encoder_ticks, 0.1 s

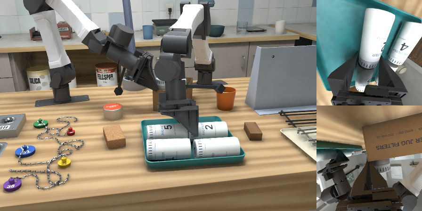R joints 53 -13 148 -18 85 -3, 276 8 84, 47 76 -45, -86 52 -1, 2. L joints 36 49 58 57 98 -67, 520 46 34, 31 -5 -95, 93 -19 32, 60. Camera 1230 -277 426, -89 27 -38, 30 95 -1
2652,1901,3728,1841,3016,2013,2,2458,2605,2704,2695,3166,1289,60

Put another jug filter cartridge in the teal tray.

2652,1901,3728,1841,3016,2013,0,2458,2605,2704,2698,3167,1289,62
